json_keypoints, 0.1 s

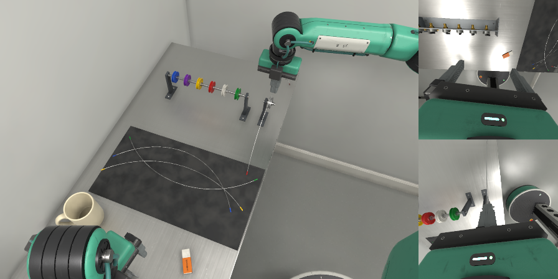R 559 -472 136, 0 2 -100, -99 -13 0, 0. L 580 195 268, 0 0 -100, 0 -100 0, 110. Base. Camera 379 175 858, 30 -45 -84, -86 -50 -4
{"right": {"points": [558.6, -474.5, 256.0, 568.7, -471.0, 136.1, 548.9, -473.5, 136.0]}, "left": {"points": [579.9, 194.7, 388.1, 579.7, 129.9, 268.0, 579.6, 259.9, 268.2]}, "base": [0.0, 0.0, 0.000]}

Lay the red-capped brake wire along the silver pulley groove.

{"right": {"points": [559.1, -480.6, 245.3, 569.3, -477.5, 125.4, 549.4, -480.0, 125.3]}, "left": {"points": [579.8, 195.0, 388.1, 579.6, 130.0, 268.2, 579.6, 260.0, 268.1]}, "base": [-0.1, 0.1, 0.000]}
